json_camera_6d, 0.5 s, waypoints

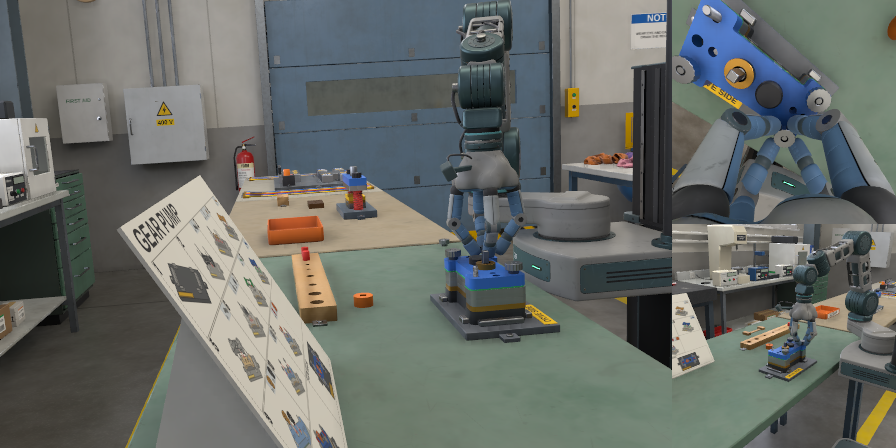R 251 36 1111, 7 98 16, 3 -16 99, 21, tips 0 -19 157, 19 0 158, 0 21 158, -20 0 158. Base. Camera 1177, -6 -99 -16
{"arm": {"position": [0.251, 0.036, 1.111], "rotation": [-0.997, 0.063, 0.038, 0.028, -0.163, 0.986], "gripper": 0.021, "thumb": [0.000, -0.019, 0.157], "index": [0.019, 0.000, 0.158], "middle": [0.000, 0.021, 0.158], "ring": [-0.020, 0.000, 0.158]}, "base": [0.000, 0.000, 0.000]}

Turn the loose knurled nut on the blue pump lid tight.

{"arm": {"position": [0.251, 0.035, 1.111], "rotation": [-0.997, 0.061, 0.049, 0.038, -0.164, 0.986], "gripper": 0.036, "thumb": [0.000, -0.026, 0.157], "index": [0.028, 0.000, 0.157], "middle": [0.000, 0.027, 0.157], "ring": [-0.028, 0.000, 0.157]}, "base": [0.000, 0.000, 0.000]}
